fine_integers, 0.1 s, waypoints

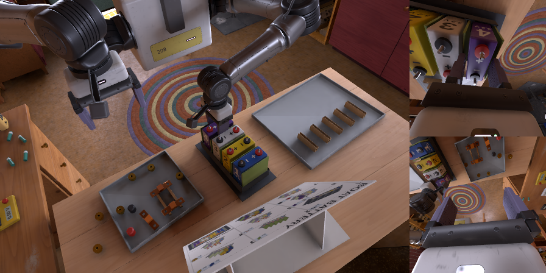R 526 -303 425, 0 0 -100, 0 -100 0, 94. L 446 -41 123, 0 0 -100, -100 -9 0, 47. Base. Camera 954 -295 799, -57 23 -79, 48 87 -10
52554,-30349,42515,31414,-13,-21,9400,44631,-4079,12304,23203,-21162,44,4680,0,0,0

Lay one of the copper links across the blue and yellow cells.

52557,-30346,42536,31413,-13,-19,9400,44626,-4069,12294,23199,-21163,82,4681,-26,-1,0
